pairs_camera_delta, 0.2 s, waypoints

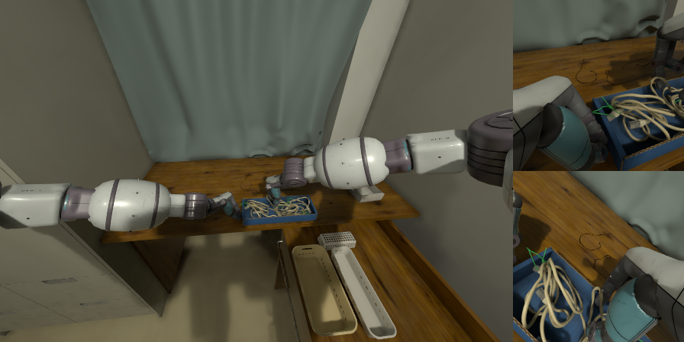R 79 137 801, 1 84 54, -32 -51 80, 14, tips 21 35 153, 23 83 156, 8 54 93. L -85 197 784, 50 70 51, 1 58 -81, 0, tips 20 -45 153, 27 -61 154, 9 -54 86. Base. Head 0 36. Camera 749, 0 -81 -58

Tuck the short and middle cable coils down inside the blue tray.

R: position x=+2 y=-10 z=-8 rotation rx=-0.5 ry=+0.7 rz=-0.1 grip=+1 thumb thumb_x=+0 thumb_y=+0 thumb_z=+0 index index_x=+0 index_y=-1 index_z=-1 middle middle_x=+0 middle_y=+0 middle_z=+1 | L: position x=+0 y=-2 z=-1 thumb thumb_x=+0 thumb_y=-2 thumb_z=-1 index index_x=+0 index_y=-4 index_z=+1 middle middle_x=+0 middle_y=+0 middle_z=+1 | base forward=+0 left=+0 turn_left=+0.0
